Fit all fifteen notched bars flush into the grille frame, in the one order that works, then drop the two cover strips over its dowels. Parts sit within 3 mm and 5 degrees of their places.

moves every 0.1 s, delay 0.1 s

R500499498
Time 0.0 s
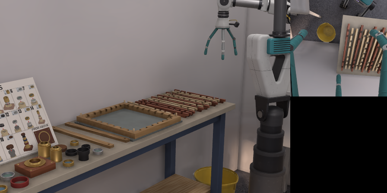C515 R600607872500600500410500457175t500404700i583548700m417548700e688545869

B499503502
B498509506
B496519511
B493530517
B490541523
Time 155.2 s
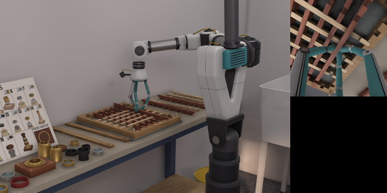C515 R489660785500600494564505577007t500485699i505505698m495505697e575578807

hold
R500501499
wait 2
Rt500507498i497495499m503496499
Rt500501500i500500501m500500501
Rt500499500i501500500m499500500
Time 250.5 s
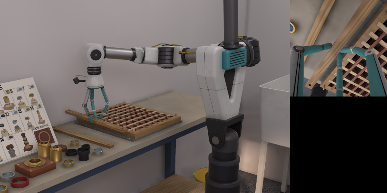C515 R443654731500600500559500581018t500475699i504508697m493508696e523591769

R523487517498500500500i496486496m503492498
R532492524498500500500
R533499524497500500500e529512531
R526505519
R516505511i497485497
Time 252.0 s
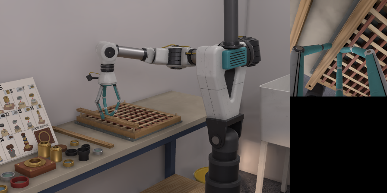C515 R455653740498600498561503579018t500474699i505508697m493507696e534595782

R500506499
R500507499
R500506499
R500506498
R500506499
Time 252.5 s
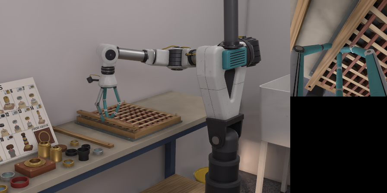C515 R455656740497600498561503579018t500474699i505507697m493507697e535596782

R500507498t500517495i498485496m500493498
R501507498
R501506498
R501504498m499492499
R501503498
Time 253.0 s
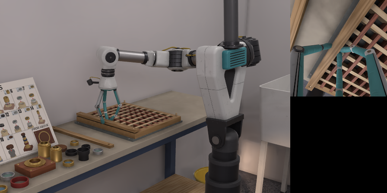C515 R455659740497600498561503579018t500474699i506507697m493507696e535597782

hold
hold
hold
Rt500513497i496492498m499495500
Rt500504499i499496499m500498500
Rt500499500i501500500m499500500
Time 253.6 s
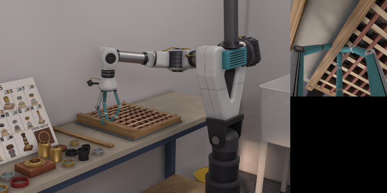C515 R455660740497600498561503579018t500473699i506508697m493508696e535598782

Rt500499500m499500500
Rt500498500i502500500m498501500
R500499499t500498500i502500500m497501500
Rt500495500i508503500m492503501
Rt500496500i517506501m488505502
Rt500499500m488504502
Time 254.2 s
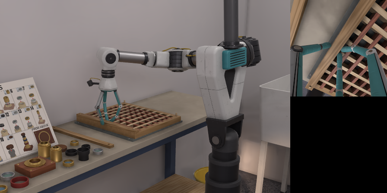C515 R455660740497600498561503579031t500468699i512510698m487510697e535598782

Rt500502500i509503502m492503502
Rt500504500m496501501
R500496499t500504500i502500501m498501501
R499493498
R496486495t500501500i503500501m499500500
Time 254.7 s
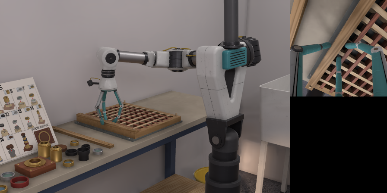C515 R455659740497600498561503579043t500471699i523514699m476514699e535597782

R490480489501500499500i501500500
R479477479
R468479469502500498500
R458485459
R451492453
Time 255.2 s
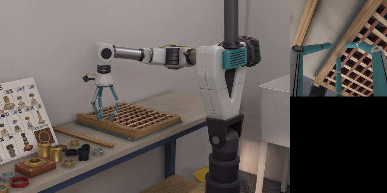C515 R446652733499600499561501579044t500472699i525514699m476514699e526592773

R451504453501500499500
R454513456
R465521466
R475522476
R487517486
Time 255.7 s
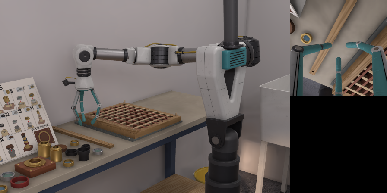C515 R430656717501600500561500579044t500472699i525514699m476514699e512589751

hold
hold
hold
hold
hold
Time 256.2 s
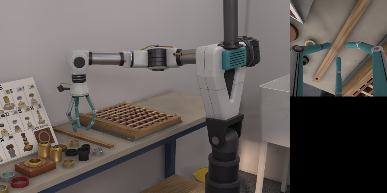C515 R428659716500600500561500579044t500472699i525514699m476514699e511590748

hold
R501504500
R501510501
R501514501
R501514500
R501513499
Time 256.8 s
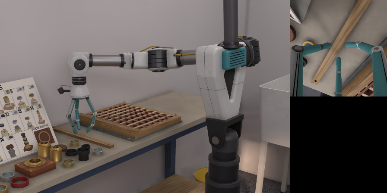C515 R428663716500600500561500579044t500472699i525514699m476514699e512592749

R501512499
R501511499
R501509499
R501506499
hold
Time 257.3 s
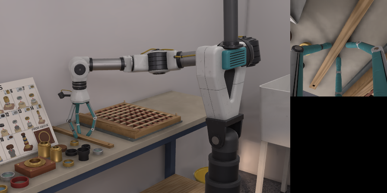C515 R428667716500600500561500579044t500472699i525514699m476514699e512594748

R500501499
hold
Rt500505500i496498500m504498500
hold
Rt500505500i496498500m504498500
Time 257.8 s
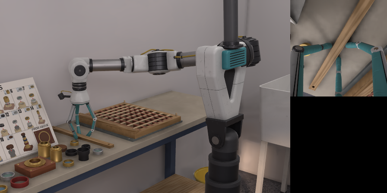C515 R428668716500600500561500579037t500475700i522513699m479513699e512594748

Rt500499500i496498500m504497500
Rt500499500i496497500m504497500
Ri496497500m499500500
Ri496497500
Ri496497500
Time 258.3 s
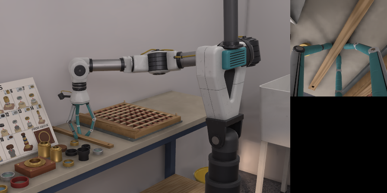C515 R428667716500600500561500579034t500474700i518511700m480512700e512594748

Ri495497500
Ri495497500
Ri495496500
Rt500506498i494495497m506496498
R501500499t500512497i489492495m513492496
Rt500516495i484489492m517490494
R501497499i488488494m511492496
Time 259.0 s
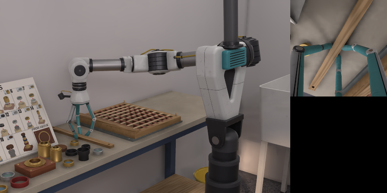C515 R428668716500600500561500579022t500475699i508509698m489509697e512594748

R501494499t500517496i492487496m505492498
R501489499t500515496i490489495m507492497
R501482499
R501476499
R501471499i494488496
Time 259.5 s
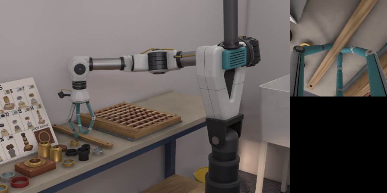C515 R428665716500600500561500579019t500475699i504510696m492509696e512592749

R501471499
R501472499
R501478499
Ri495487497m505492497
hold
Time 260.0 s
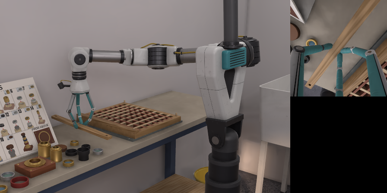C515 R428654716500600500561500579018t500475699i504509697m492509696e511587749

hold
Ri496486496
hold
hold
R505493504500500501500e503503507
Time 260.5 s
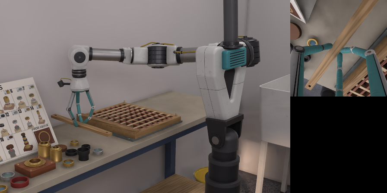C515 R428654716500600500561500579018t500475699i504509697m492508696e511587749

R511487511
R523483524499500501500i496485496m504492498
R534482537498500501500
R546487549
R554491557498500501500
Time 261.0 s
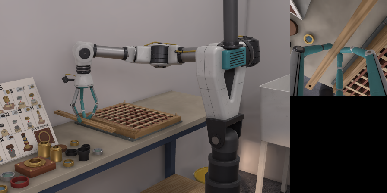C515 R435649723499600499561502579018t500475699i504509697m492508696e519588764

R559496562
R561498563499499500500i497485496m503492498
R561499564e559511556
R561498563
R560499563
